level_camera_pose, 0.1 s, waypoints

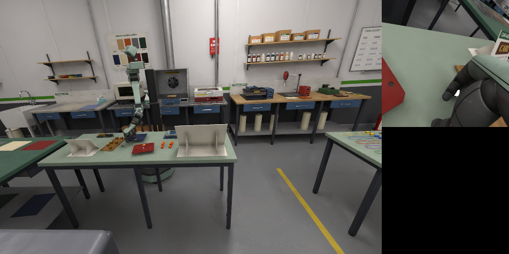R -625 677 1387, 0 100 0, -81 0 -58, 22, tips 19 28 148, 20 85 150, 8 53 89, -13 48 80. Base. Camera 730, -2 38 93, 100 6 0
R344669597500600500419500442022t500500500i500500500m500500500r500500500 B500500500

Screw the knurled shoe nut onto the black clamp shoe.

R343669596501600492419496442023t499500500i501500499
